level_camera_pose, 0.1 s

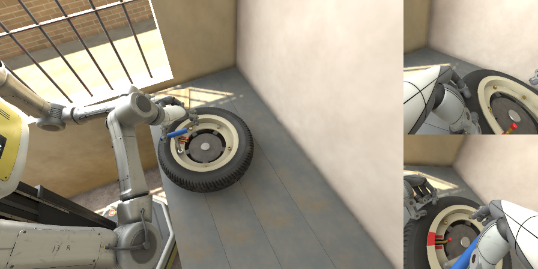R -157 574 453, -1 100 0, 77 1 64, 104, tips 8 -17 129, 25 117 132, 7 121 130, -11 117 129. L -185 661 591, 55 59 -59, -73 0 -69, 18, tips 16 -26 122, 18 -75 123, 7 -47 80, -11 -44 71. Base. Camera 768, -10 80 59, 99 12 0
R461644363499600500577501564104t500500500i500500500m500500500r500500500 L454665398555559441427500431018t500500500i500500500m500500500r500500500 B500500500

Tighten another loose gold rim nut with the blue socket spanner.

R458643374500600500567500574104t500502502i500499500m500497502 L454667397555559441427500432021t499503502m500500499r500500499
